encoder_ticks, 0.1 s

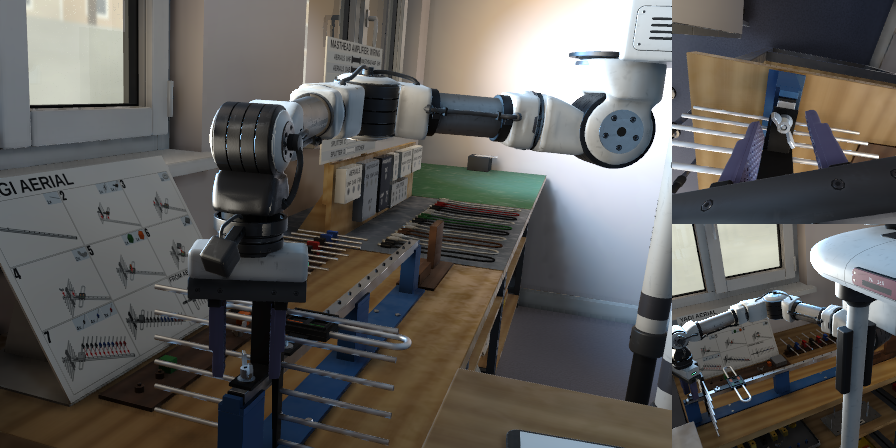R joints -19 92 -95 78 -86 86 -16, 561 508 130, 0 -1 -100, 92 39 -1, 44. Torso joints 604. Base. Camera 282 1065 410, 32 -92 -21, -94 -34 6
1836,3099,970,2940,1065,3028,1866,44,604,0,0,2048

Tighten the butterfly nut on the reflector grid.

1836,3096,974,2940,1061,3032,1513,44,604,0,0,2048
